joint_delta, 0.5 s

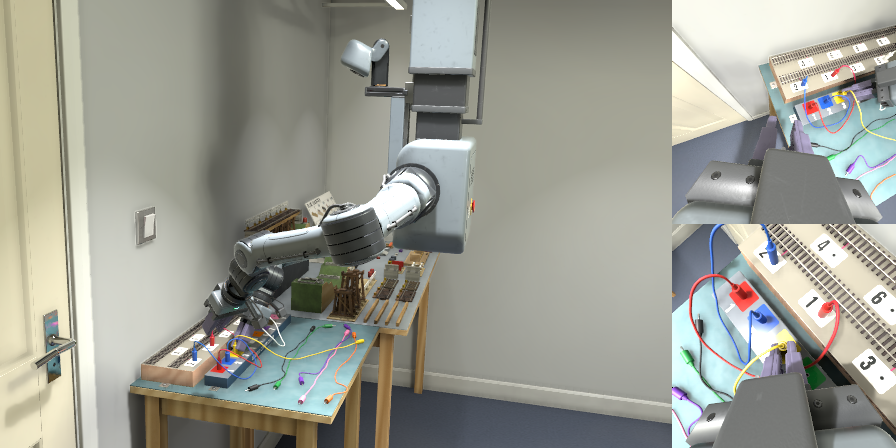R joints 45 12 -66 78 -51 -34 60, 504 100 51, 24 48 -85, 87 -49 -3, 10. L joints 42 87 -62 123 -33 -13 85, 467 339 196, 56 -31 -77, -49 -87 0, 22. Torso joints 640. Base. Camera -160 1652 735, 24 -95 -20, -97 -25 3

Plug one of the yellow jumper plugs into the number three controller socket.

R499501501499500503499512 L492500496516518507398500 B500500500
